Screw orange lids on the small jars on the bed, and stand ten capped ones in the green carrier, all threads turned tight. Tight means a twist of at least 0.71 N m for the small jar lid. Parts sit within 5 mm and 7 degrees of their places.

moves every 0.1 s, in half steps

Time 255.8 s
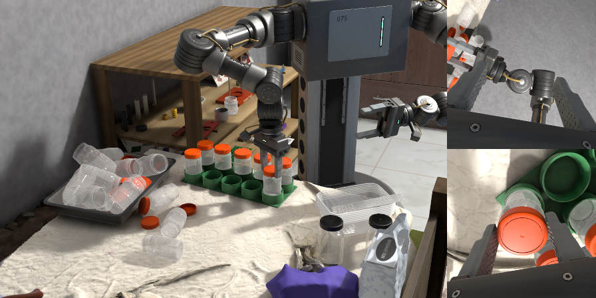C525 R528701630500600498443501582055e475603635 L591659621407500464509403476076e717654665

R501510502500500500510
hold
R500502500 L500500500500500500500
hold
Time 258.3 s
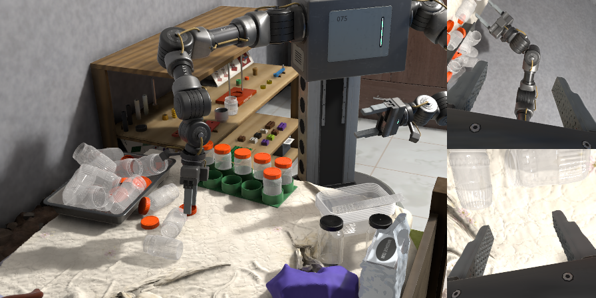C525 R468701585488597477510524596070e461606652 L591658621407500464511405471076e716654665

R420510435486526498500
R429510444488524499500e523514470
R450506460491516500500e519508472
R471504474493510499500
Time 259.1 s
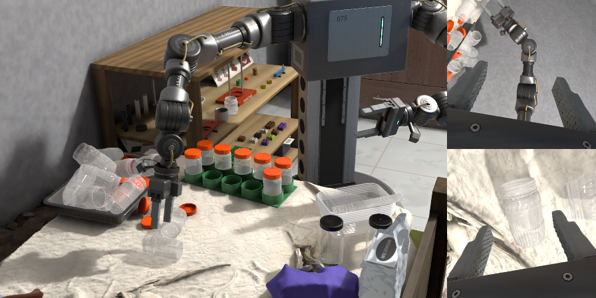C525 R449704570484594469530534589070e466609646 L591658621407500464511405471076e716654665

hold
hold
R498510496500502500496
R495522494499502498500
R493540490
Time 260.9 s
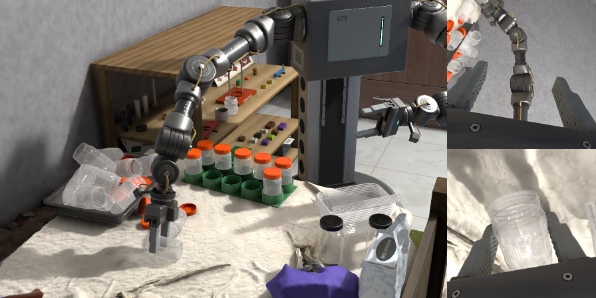C525 R446721565486594469532534588055e475623638 L591658621407500464511405471076e716654665

R501500502500500500490
R500498500500500500490
R501490502500500500490
R503480505
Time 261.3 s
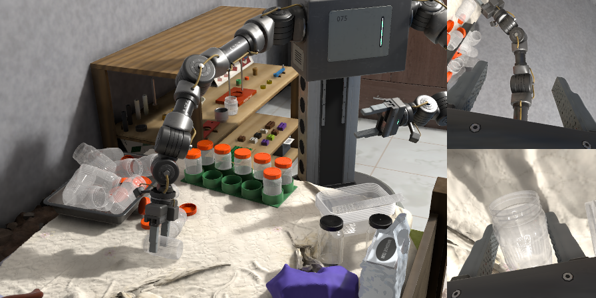C525 R446720565486594469532534588054e475622638 L591658621407500464511405471076e716654665

R504460512
R509442513503498501500
R521428519504494500500
R538424521507488501500
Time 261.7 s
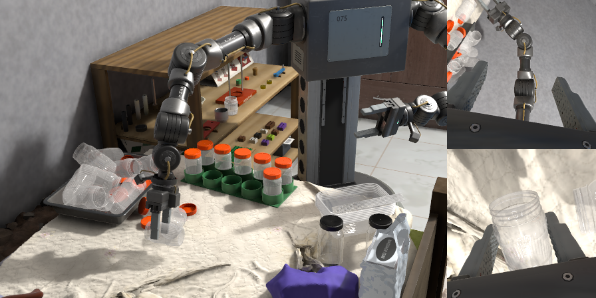C525 R448709568486594469530533589054e469613643 L591658621407500464511405471076e716654665

R558430526509486500500e475446522
R580440529512484501500e488452515
R593450533512482501500e490462512
R601456536512482501500e496470506
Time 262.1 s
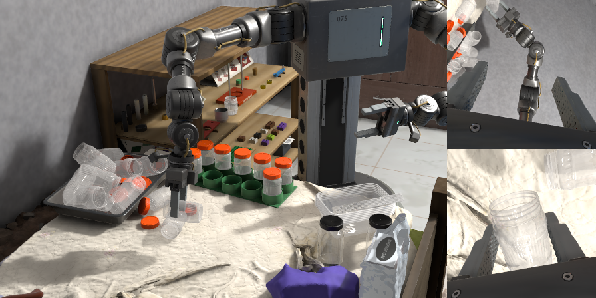C525 R461697573488596474521528594054e464604647 L591658621407500464511405471076e716654666

R605458538512482501500e502476499
R609458537512482501500e509474491
R608458535511482499500
R609460537513482498500
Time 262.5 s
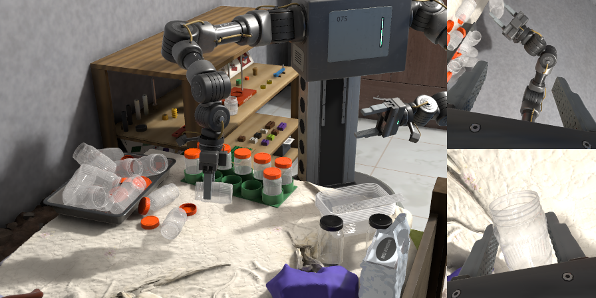C525 R485687582491597479507521598054e465598646 L591658621407500464511405471076e716654665

R608460539513482498500
R607460538511482499500
R609458537511482499500e535464467
R609458538511482499500e547450460
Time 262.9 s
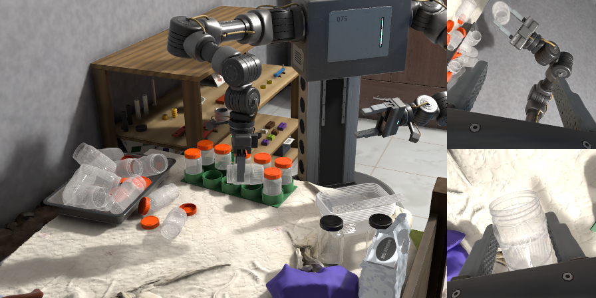C525 R507679590493599485494514599054e471593641 L591658621407500464511405471076e716654665

R607458538512482496500e552444462
R607458538512482496500e559444461
R608458539512482496500e564444463 L495500498
R607460538510482497500 L486500494
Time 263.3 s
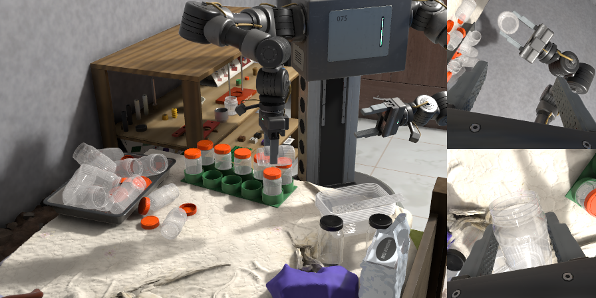C525 R526671596496599491483508598054e483581633 L591658621407500464511405471076e716654665

R609460538510482497500 L469502489
R607464538510482497500e577450470 L456500484e460502474
R596470534509484495500e573450476 L451500483
R581478531507486496500e560466481 L453498483
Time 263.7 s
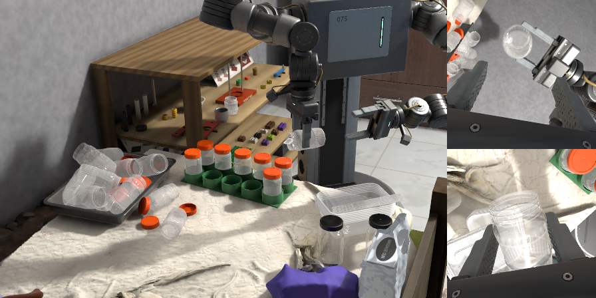C525 R550662605498600497469502595054e498571627 L583659618407500464511405471076e709655661

R559488524505490497500 L464498487
R539496514504494498500 L477500489
R519500506 L490500494
hold
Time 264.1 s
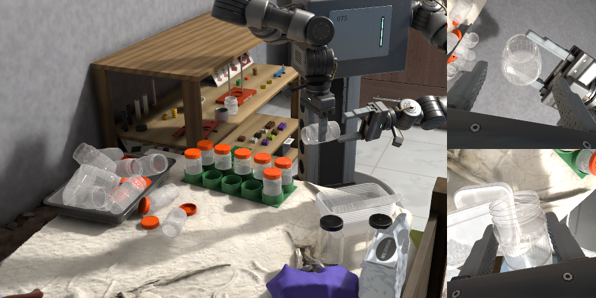C525 R559661608500600500464500593054e504569624 L578658616407500464511405471076e703655658

hold
R500498500
hold
hold
R505500502 L495500498
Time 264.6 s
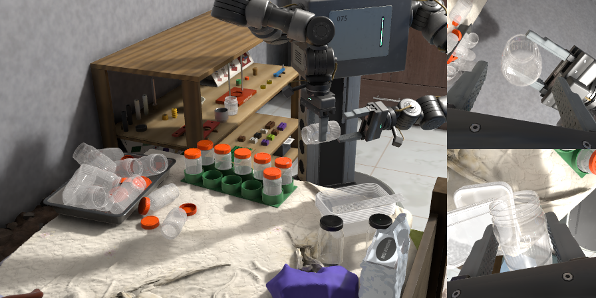C525 R559661608500600500464500593054e504569624 L578658616407500464511405471076e703655658

R512500505 L487500496
R522500509502500499500 L476500492
R531500511 L468500490
R534500514 L464500487
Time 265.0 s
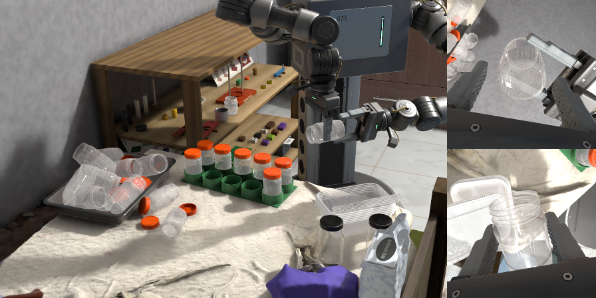C525 R563661610500600501464500593054e508569623 L573659614407500464511405471076e699656657

R534500514 L466500486
R526498511499500498500 L475500490
R517498507 L485498497500500500460
R506500504 L493500499500500500460
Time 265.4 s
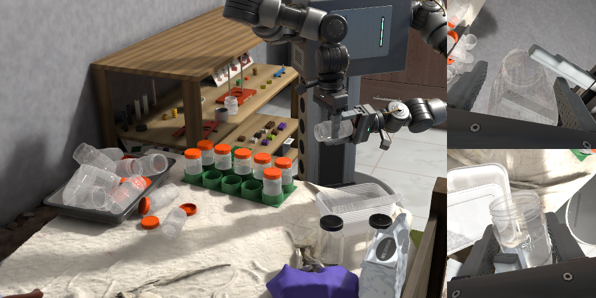C525 R569661612501600500464500593054e512569622 L568659612407500464511405471076e693656655

L496500500500500500460
L497500499500500500460
L500500500500500500490
L500500500500500500490
L500500500500500500490
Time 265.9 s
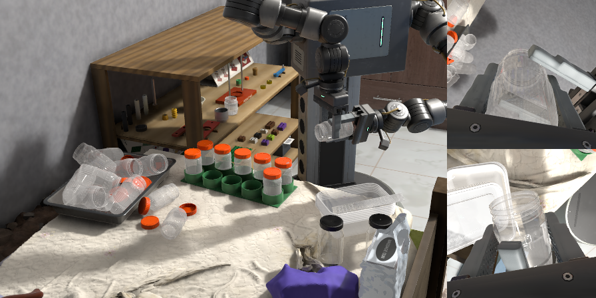C525 R569661612501600500464500593054e512569621 L567658612407500464511405471053e693657655

L500500500500500500490
hold
hold
R501500502500500500518
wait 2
R500498500
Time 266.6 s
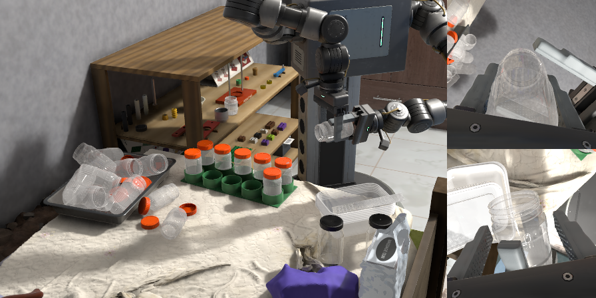C525 R569661613501600500464500593072e512569621 L567659612407500464511405471053e693657655

hold
hold
R499500498 L505498502
R496500497 L517498507e518494500
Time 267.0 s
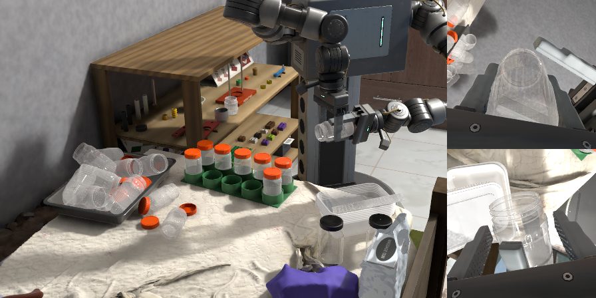C525 R569661612501600500464500593072e512569621 L568658612407500464511405471053e693657655

R489500497 L534500514e535492507
R481500494 L550500519
R469504491500498500494 L556498521
R453510492500492500500e462506513 L550500519
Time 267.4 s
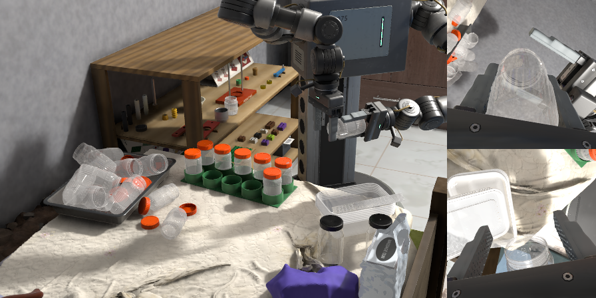C525 R564661611501600500463500593072e508570622 L578658616407500464511405471053e702656658

R435518491500484500500e445510519 L534500514
R418526493500476500500e434520525 L515500508
R402532494500470500500e420528532
R396536495500466500500e418530537
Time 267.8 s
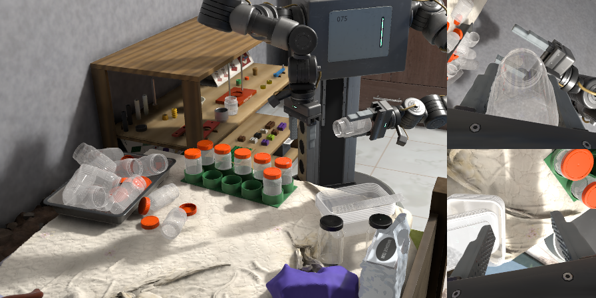C525 R546667609501600501447500585066e495574627 L581658618407500464511405471053e707656660

R392538495498464501500
R392540495498462501500
R392540495498462501500
R392540495500462500500
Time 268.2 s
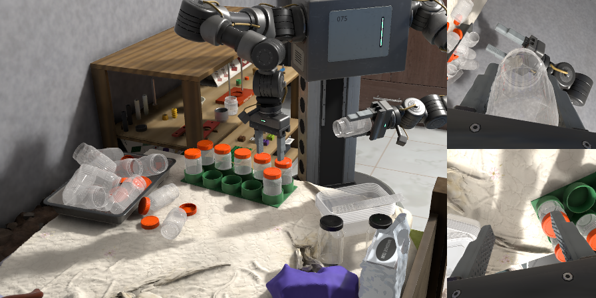C525 R526674608501600500429500570066e478582637 L581658617407500464511405471052e707655660

R392538495500462500500
R392540495498464501500
R391540493498464501500
R392540495498462501500
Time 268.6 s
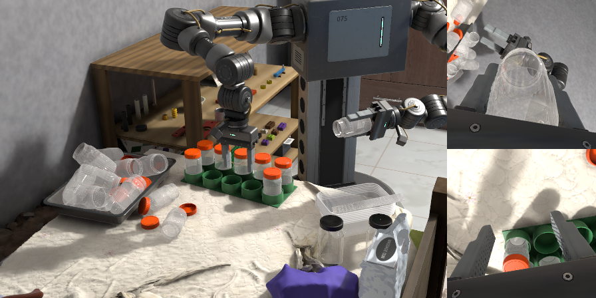C525 R501684607501600501411501546066e465590648 L581658618407500464511405471052e707655660

R392538495498462501500e461542547
R390540496499462503500e467540541
R392540495499462503500e476536532
R393538492498462501500e481532528
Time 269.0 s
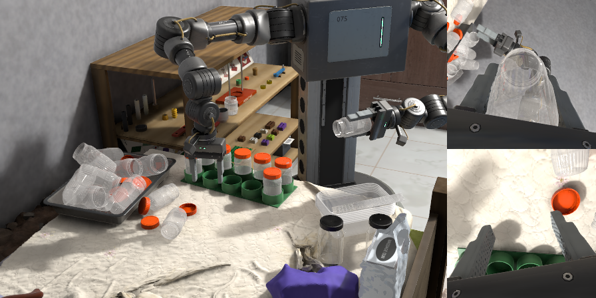C525 R478692606500600501402500521066e459598657 L581658617407500464511405471052e707656660

R394538494498464501500e488530520
R391538493498462501500e490526512 L500500500
R391538493498462501500e499524503
R391540493498462501500e502524490
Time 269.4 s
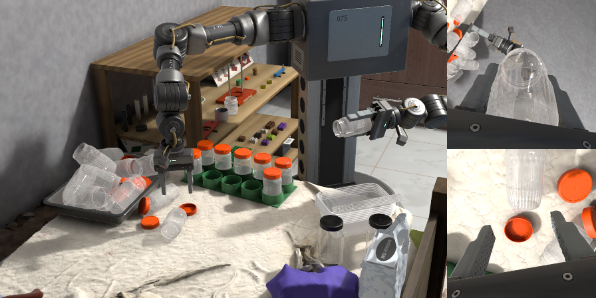C525 R455700604501600500400501494066e457603659 L581658617407500464511405471052e707655660

R398538494499464503500e511524481
R411532494499468503500e514524475
R432524494498474501500e514522475
R453518495500482500500e516522478
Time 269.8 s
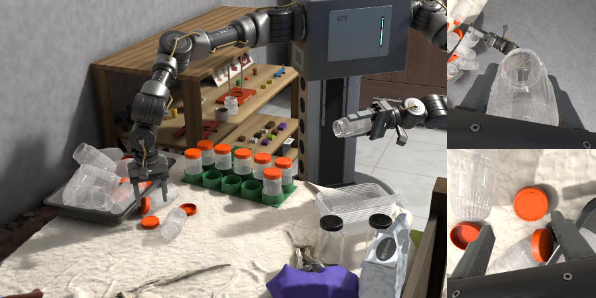C525 R438707604501600500404501474066e459609655 L581658617407500464511405471052e707655660

R476508497500490500500e511512486
R489502497
hold
hold
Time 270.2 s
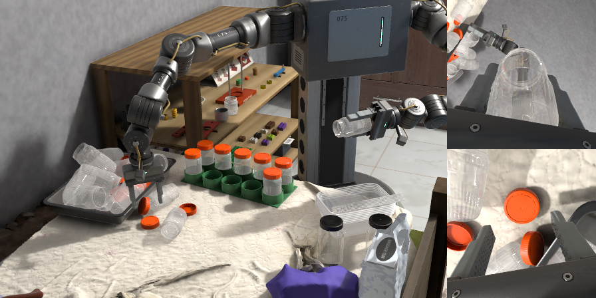C525 R436708603501600500404501471066e461610652 L581658618407500464511405471052e707655660

hold
R501510502
R501520502
R501538502
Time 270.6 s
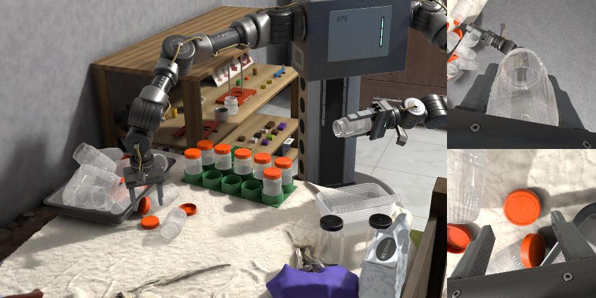C525 R436710603500600500404500471066e461611652 L581658617407500464511405471052e707655660

R500550500
R501558502
R501556502
R499546503
